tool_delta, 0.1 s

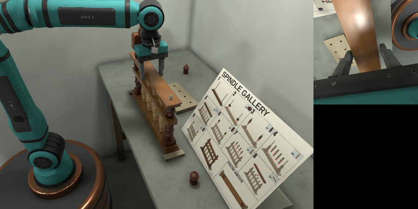R -20 490 816, 0 100 0, -93 0 -37, 64. Camera 718, 0 61 79, 100 0 0

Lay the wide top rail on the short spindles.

R501500500500500500508
